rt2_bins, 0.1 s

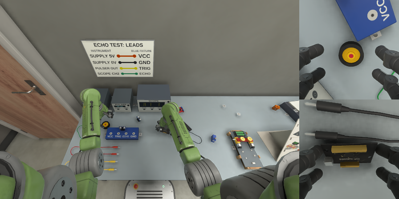R 448 -110 828, 0 0 -100, -31 -95 0, 68, tips 18 -41 147, 18 42 147, -18 47 147, -18 -47 147. L 483 297 898, 0 0 -100, -87 50 0, 67, tips 19 42 146, 18 -41 147, -18 -42 147, -18 42 147. Base. Head 0 52. Camera 108 1 1601, 62 0 -79, 0 -100 0

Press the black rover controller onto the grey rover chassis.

0 128 128 129 128 128 128 121 128 128 128 128 128 128 128 128 128 128 128 128 128 128 128 128 128 128 119 128 128 128 128 128 128 128 128 128 128 128 128 128 128 128 128 128
